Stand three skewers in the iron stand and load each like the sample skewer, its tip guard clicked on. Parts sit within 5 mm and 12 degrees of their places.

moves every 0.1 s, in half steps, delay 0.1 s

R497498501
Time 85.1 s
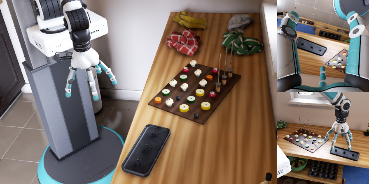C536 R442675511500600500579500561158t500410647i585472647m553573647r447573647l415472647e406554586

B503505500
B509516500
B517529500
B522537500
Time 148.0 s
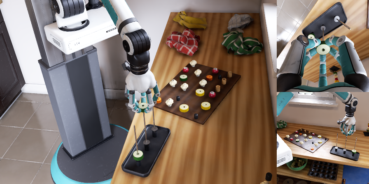C536 R490688488500600500592500462031t500477646i522493646m514519646r486519646l479493646e444574564

R497536501t500505498i494503498m497493497r504494497l503502499
R497554501
R497568501i495502498m498494497l503502499
R496564500497500492500r503495497l504502498
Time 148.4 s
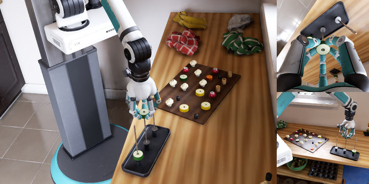C536 R490698488500600500592500462032t500476647i523492647m514519647r486519646l478493646e447579560

R495550502493500484500
R492536503489500474500t500505498r503495498
R493528506487500467500l503502499
R492522503487500467500
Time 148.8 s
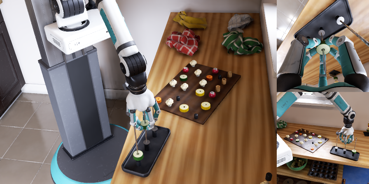C536 R489709488514599495591485462032t500476647i523492647m514520646r486520646l478493646e443578559

R492526503486500469500
R495528502488500471500t500504498i496502498l503501498
R495526502491500475500
R497524503492500477500m497494498l503500499
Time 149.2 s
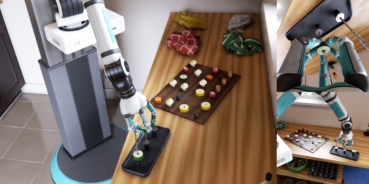C536 R489713488535593486586463464033t500477646i522492646m515520647r486521647l478494646e439578557

R497538501492500482500
R497554501
R497556501i498502499m497494497l504500498
R500546500t500503499
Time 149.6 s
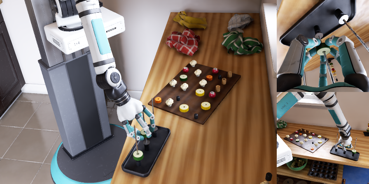C536 R489722488543588482582453466034t500477646i522493646m514521647r485522648l477494646e439584552

R500528500t500501500i499501500m499497499r501496499l502500500
R499514502t500499500i500499500m500499500r500499500l500500501
Rm501500500r500501500l499500500
Ri501500500m501500500r500501500l499500500
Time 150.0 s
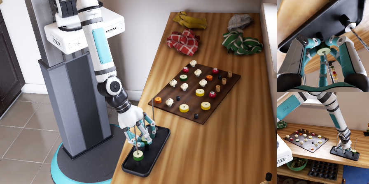C536 R489728488544588482581453466036t500476646i523493646m515522648r485523648l477493647e440586550

Rt500499500i501500500m501501500r499500500l499500500
Rt500498500i502500500r499501500l498499500
Rt500494500i506498500m503504499r496504499l495498500
Rt500492500i508497500m504505499r495505498l493497500
